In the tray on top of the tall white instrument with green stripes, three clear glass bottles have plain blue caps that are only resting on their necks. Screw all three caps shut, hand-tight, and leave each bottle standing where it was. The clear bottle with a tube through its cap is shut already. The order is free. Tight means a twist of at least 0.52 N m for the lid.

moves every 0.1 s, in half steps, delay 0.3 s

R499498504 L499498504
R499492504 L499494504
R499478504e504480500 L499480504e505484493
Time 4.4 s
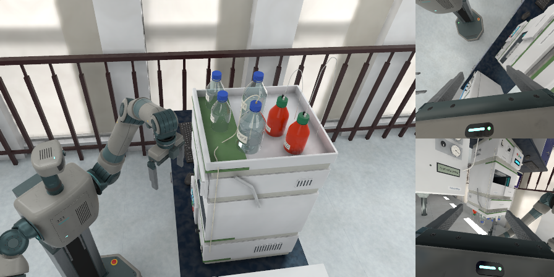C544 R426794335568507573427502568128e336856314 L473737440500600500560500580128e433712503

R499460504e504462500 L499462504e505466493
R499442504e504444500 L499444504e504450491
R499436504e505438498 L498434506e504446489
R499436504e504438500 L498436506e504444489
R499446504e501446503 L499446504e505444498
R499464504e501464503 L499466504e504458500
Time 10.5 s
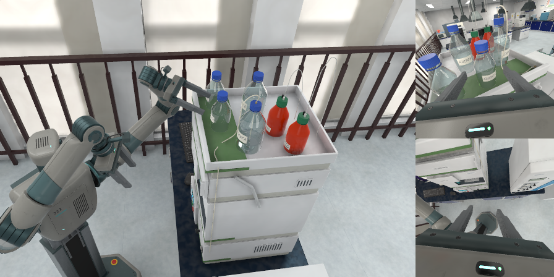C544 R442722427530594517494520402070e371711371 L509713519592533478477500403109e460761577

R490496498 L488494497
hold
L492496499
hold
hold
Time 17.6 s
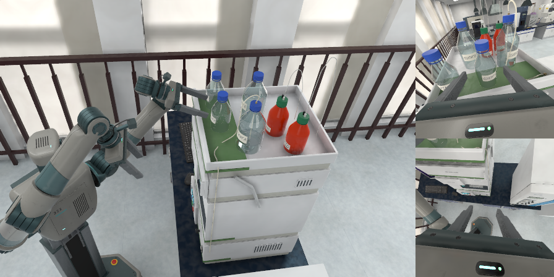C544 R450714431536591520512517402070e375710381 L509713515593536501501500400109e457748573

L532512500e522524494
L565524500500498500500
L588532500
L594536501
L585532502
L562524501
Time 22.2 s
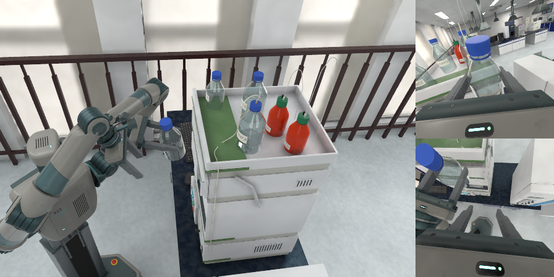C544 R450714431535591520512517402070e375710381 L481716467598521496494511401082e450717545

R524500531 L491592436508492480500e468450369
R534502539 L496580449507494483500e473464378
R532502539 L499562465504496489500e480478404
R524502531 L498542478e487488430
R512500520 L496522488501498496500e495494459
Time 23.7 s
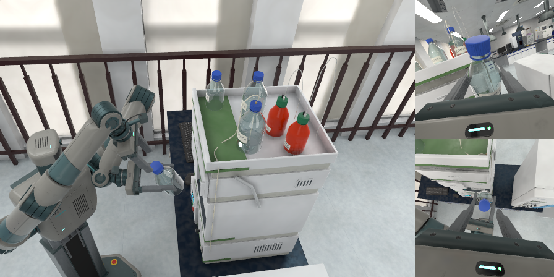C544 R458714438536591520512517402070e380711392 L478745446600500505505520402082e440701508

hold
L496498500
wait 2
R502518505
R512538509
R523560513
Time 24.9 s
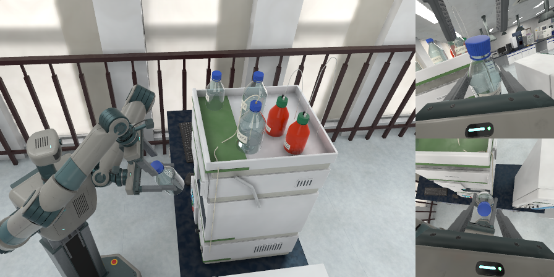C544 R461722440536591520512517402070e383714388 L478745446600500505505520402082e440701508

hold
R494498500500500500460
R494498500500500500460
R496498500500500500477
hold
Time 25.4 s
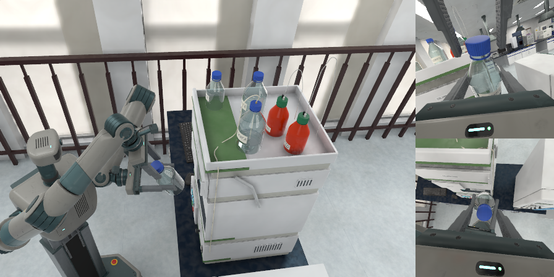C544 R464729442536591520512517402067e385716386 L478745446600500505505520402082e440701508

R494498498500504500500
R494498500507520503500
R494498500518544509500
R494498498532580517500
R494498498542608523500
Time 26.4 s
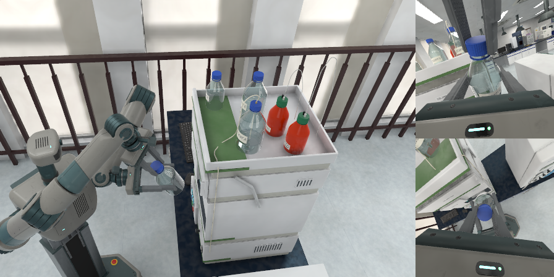C544 R464729442535591520451536421041e383714386 L478745446600500505505520402082e440701508

R496496500554638528500
R496496499554638528500e477480515
R496496500554638528500
R496496500554638528500
R494496500554638528500
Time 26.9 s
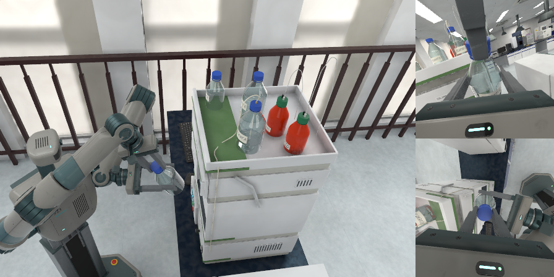C544 R464729442535592520406534509041e379711388 L478745446600500505505519402082e440701509

R494494498554638528500
R496494499554638528500e474480522
R496494499554638528500
R496494499554638528500
R496494499552638527500
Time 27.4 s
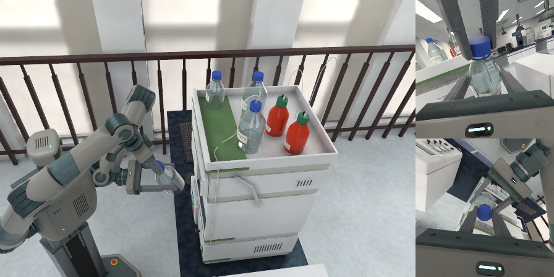C544 R464729442535592520454498589041e374707391 L478745446600500505505519402082e440701509

R496494499552638527500
R497494497550632526500
R495494496546624525500e480486533
R495494496541608521500
R495494496534592518500
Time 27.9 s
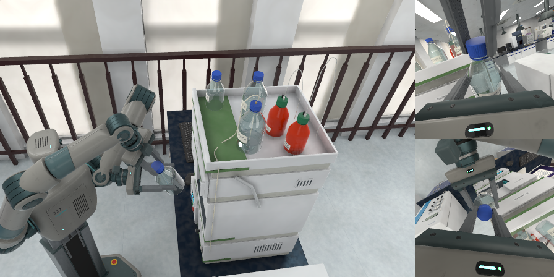C544 R464729442535591520546464581041e370703396 L478745446600501505505520402082e440701509

R495494496526572515500
R495494496521558513500e503502503
R495494496516544508500
R495494496510534506500
R496494494507522503500
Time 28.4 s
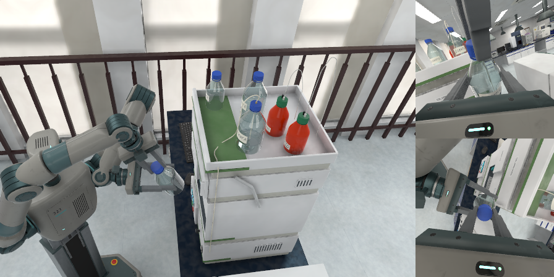C544 R464729442535591520588460525041e366700401 L478745446600501504503520402082e440701509

hold
hold
hold
R494498500500500500500
hold
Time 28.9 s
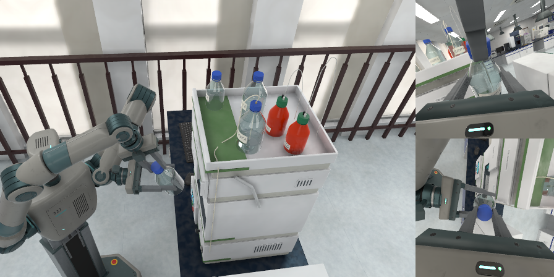C544 R464729442535591520592462508041e366700401 L478745445600501502502521402082e440701510

hold
hold
hold
R494498500500500500500
hold
hold
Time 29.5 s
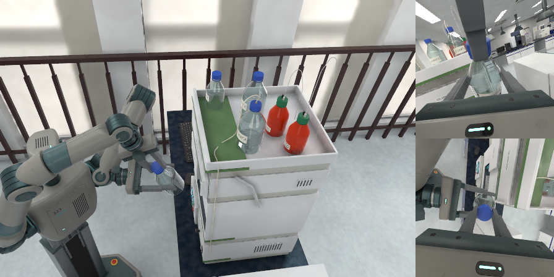C544 R464729442536591520592462509041e366700401 L478745446600501504503520402082e440701509

hold
R494498498500502500529
hold
hold
hold
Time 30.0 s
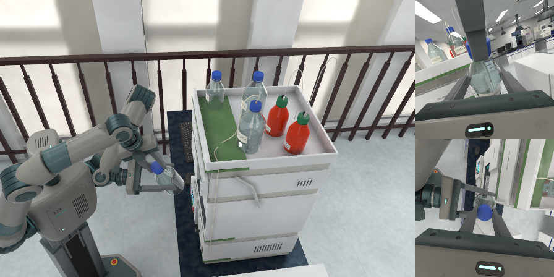C544 R464729443536591520592462510041e366700401 L478745446600500504504520402082e440701509

R494494500
R487476495502506501500
R477454487502508501500 L496494500
R461430474 L493486506
R446418463 L491472512499502504500
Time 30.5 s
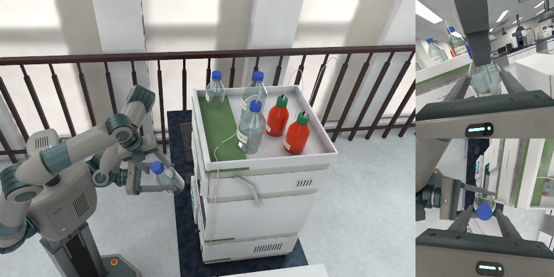C544 R464729442536591520592462509070e366700401 L478745446600500505505520402082e440701508

R437428453 L490450526497504507500
R436446451 L491428539495506513500e490510612
R446470457 L494408558493508517500e490522645
R461484469500496500500 L498396570492510520500e502540653
R477494482493480497500 L510394579491510522500e524560645
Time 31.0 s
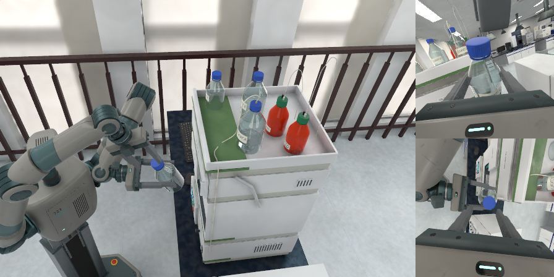C544 R457717437536591520592462505070e363699401 L478742448600502504504519402082e439701513

R488496491484458492500 L521396583490510524500e539574623
R495500496472428485500 L534400587489508522500e546576602
R497500497461402480500 L545404587490506520500e542572583
R495500496454384475500 L553408588492504516500e535564570
R493498497452378475500 L558412587492502514500e527556556
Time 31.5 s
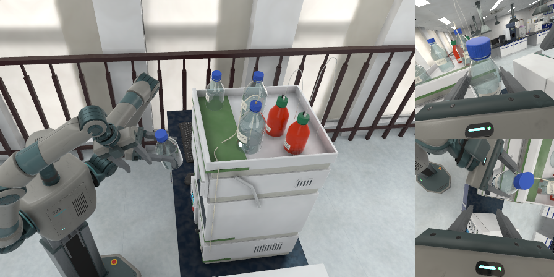C544 R450713431536591520590460519070e357697395 L479721463598518497494513401082e441709542

R492498499451376472500 L563418590491498512500
R492498499451374472500 L570422590492498510500
R494498500451374472500 L581428590493496508500e532544521
R496498500451374472500 L587434590493496506500e533540513
R498498499451374472500 L594444589495494507500e528536511
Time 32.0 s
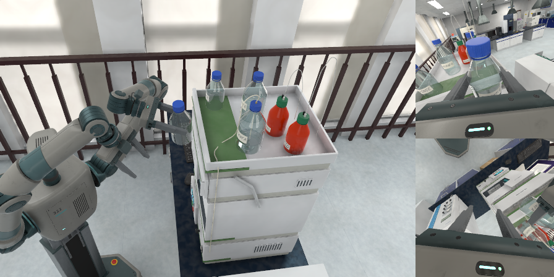C544 R450714431536591520539466586070e360699390 L492704480595530493491506401082e447722556

R496500499450374474500 L596452590496492505500e521530513
R494498498450374474500 L598466590497490503500e529536507
R492498499450374474500 L598482590496490500500
R492498499451374472500e523516492 L594516584496490499500
R494500500451374472500e522516494 L586548575498490499500e540574529
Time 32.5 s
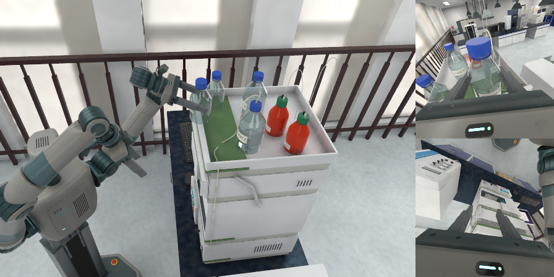C544 R451714431536591520453499588070e365702386 L511693498593536495494502400082e452729560

R496498500451374472500 L568580557e542590534
R496498500450374474500 L545598539501494498500e537592538
R494498500450374474500 L523604522
R494498500450374474500 L509596510500498500500
R492500499451374472500 L499582504
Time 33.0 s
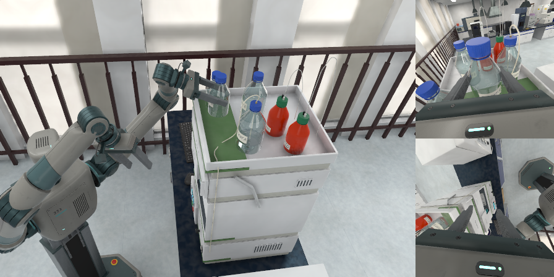C544 R451714431536591520407533516070e368705383 L529700514593536500500500400082e459740564

R492498499451374472500 L494564500499500502500
R493500497451374472500 L494546500
R494498498452378475500 L494530498
R496500499458394477500 L496518500
R496498500466416482500 L496510500500500500527
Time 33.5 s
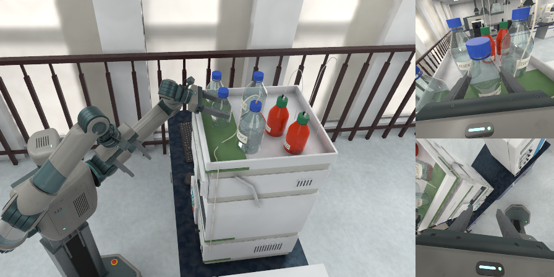C544 R450714431536591520440539431070e373708381 L532718516593536501501500400082e463755571

R494498500479448487500
R493498502490474494500
hold
hold
hold
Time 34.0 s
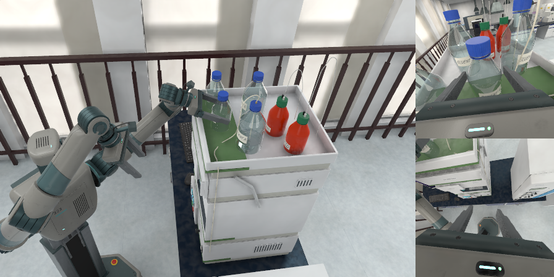C544 R450713431536591520498522403070e377711381 L532722516593536501501500400109e463759573

R496500499500500500500 L496498499
hold
L494496498
L493496495
hold
hold
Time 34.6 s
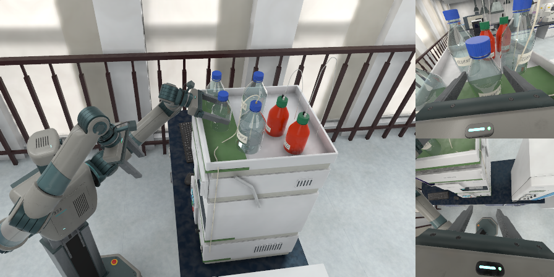C544 R451714431536591520500521402070e377711381 L532722516593536501501500400109e463759573

hold
hold
R487494495500496500500 L480492501
R477488487500492500500 L461484500
R461476474503484499500 L427470499
R446468463503480499500e478496470 L400458497500498500503e482460497
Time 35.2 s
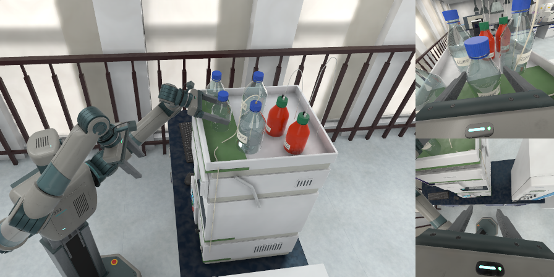C544 R451714431536591520500521402070e377711380 L531722515593536501501500400109e463759572

R441464459505476498500e476496467 L391452498499494502500e474444494
R442466462505478498500 L404448498499488504505e459426495
R454472469503482499500 L460436503497480507500e464414477
R469482479503488499500 L524420510496470509503e474404451
R485488490502492501500 L577410513496466511500
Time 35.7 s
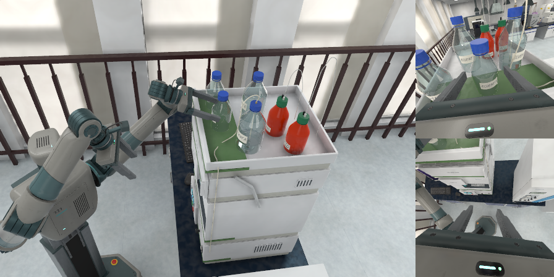C544 R444710427534591525510523403070e373710376 L519717515593536502502500400112e461753572

L603406513496464509504
R497498497 L614408511497464507500
L613410513497464507505
R490498498 L607424517497462507500
L599438522497460507500
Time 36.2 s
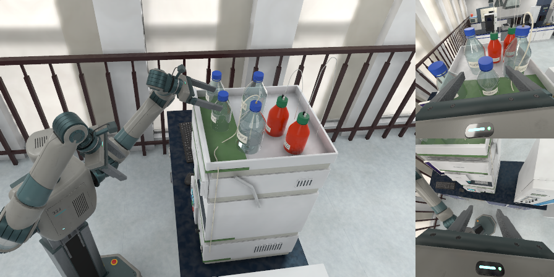C544 R439706422532590530519525405070e371710372 L522702517589543517520498402123e456735562

R491498501 L582468526497456507500
L564498529499454508500
L541524527499454508500
L521534523499458508500
L505530519498466506500
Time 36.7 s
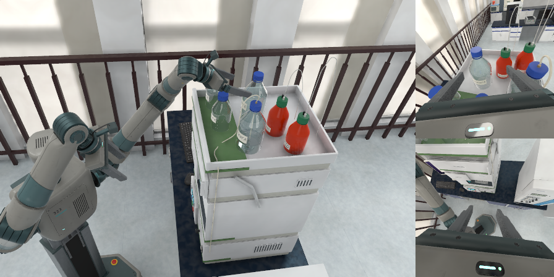C544 R438706422532590530519525405070e371710372 L544688520578550538545498411128e457719537

L495518513499476504500
L491506507499486502500
hold
hold
hold
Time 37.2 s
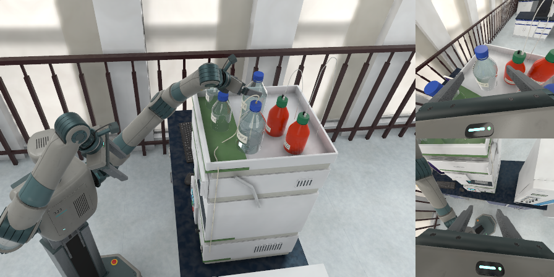C544 R439706422532590530519525405070e371710373 L550693525563555555566500425128e460717523

hold
hold
hold
hold
R492498499
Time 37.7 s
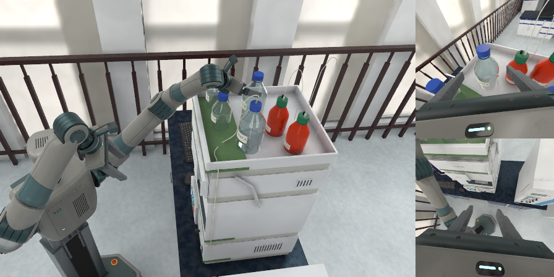C544 R439706422532590530519525405070e371710373 L549694525560556558569500428128e461717521

R490498498 L491496501
hold
hold
hold
L497500501
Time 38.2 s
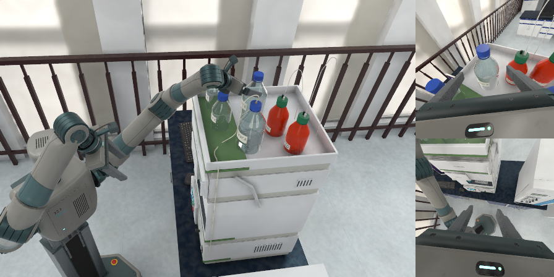C544 R439706422532590530519525405070e371710372 L549694525560556558569500428128e461717521

L505510509
L518522520
L538542541
L554556558
L560562565
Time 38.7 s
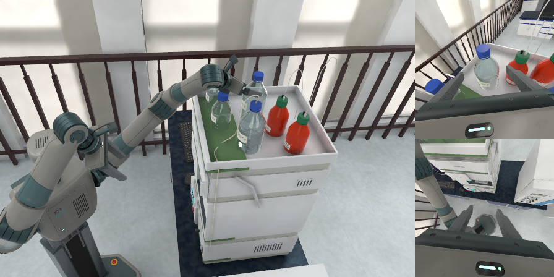C544 R438706422532590530519525405070e371710372 L550695526560556558569500428128e461718521

L556556559
L541542542
L526526527
R491498494
L500502504
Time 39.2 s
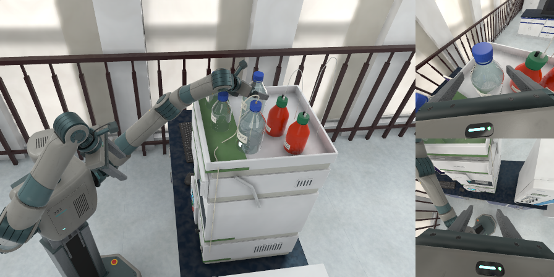C544 R439706422532590530519525405070e371710372 L560705536560556558569500428128e466725529

hold
L496500500500500500460
L496500500500500500460
L495500502500500500460
L496500500500500500490
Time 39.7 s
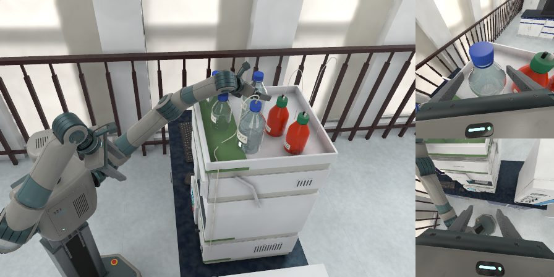C544 R438706422532590530519525405070e371710372 L564708539560556558569500428126e467727531

L496500500500500500490
L496500500500500500490
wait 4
L496490500
L496480500
L494458500501500498500
L486434497504500495500
L478404491510502491500
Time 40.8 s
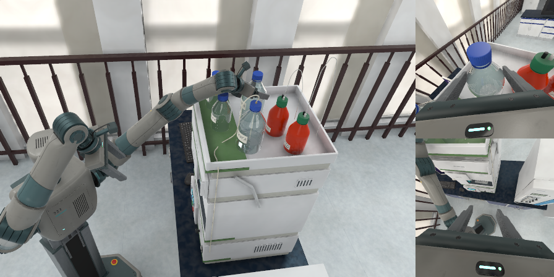C544 R438706422532590530519525405070e371710372 L564708539560556558569500428105e467727531

L467380487518504488500
L456364480524508484500
L448358473527510481500
L443358465528510479500
L439362459527512481500
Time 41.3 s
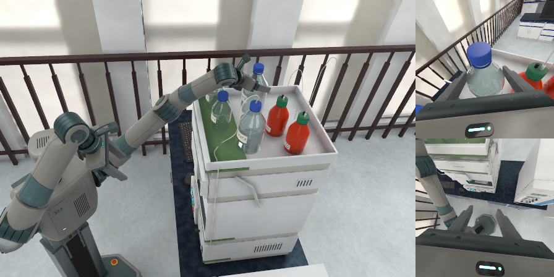C544 R439706422532590529519525405070e370710372 L564699540561553559569501428105e464721521

L433370448526512482500
L427376435526514484500
L421386422524516488500
L416396413521518491500
L413412405517520494500
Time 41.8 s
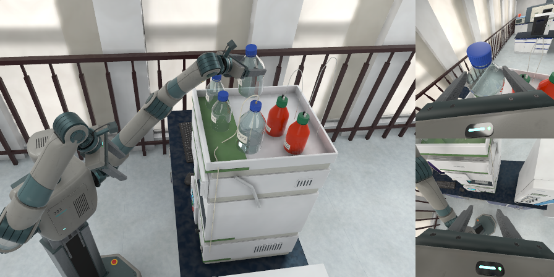C544 R438706422532590530519525405070e371710372 L553669533571533562564506423105e456712515

L409428399514522497500
L406448394510526502500e451468489
L406468390509528506500e454472497
L403490386508530507500e461478511
L402510384507532509500
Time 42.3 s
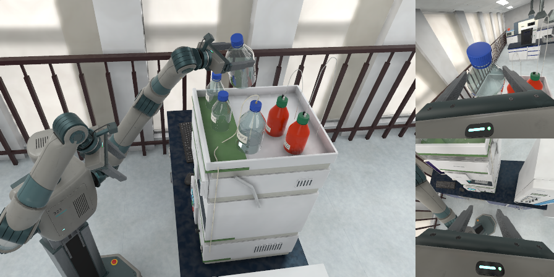C544 R438706422532590530519525405070e371710372 L540651517579521557555513418105e446705511

L403530386504534510500
L403544391504536512500
L408560397504536512500
L410572402506538513500
L412584407506538511500
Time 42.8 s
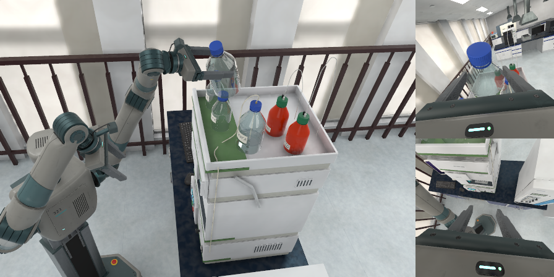C544 R438706422532590530519525405070e371710372 L520649493589523539535521409105e438700514

L412592412506538511500
L415598417506538511500
L415602421506538511500
L417608426509538510500e530526533
L418612429509538510500e531528531
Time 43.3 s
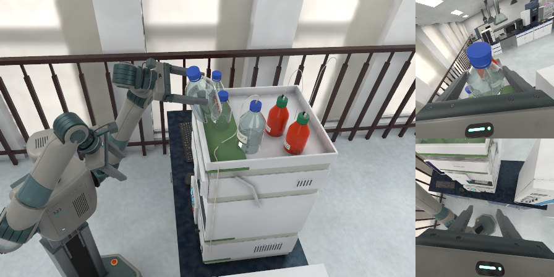C544 R438706422532590530519525405070e371710372 L503663473594529516509525404105e439702523

L421614434510538508500e532528528
L422618437512538509500e534530522
L422620441512536509500e536530518
L423622444514536508500e535530514
L425622445514536508500e534528511
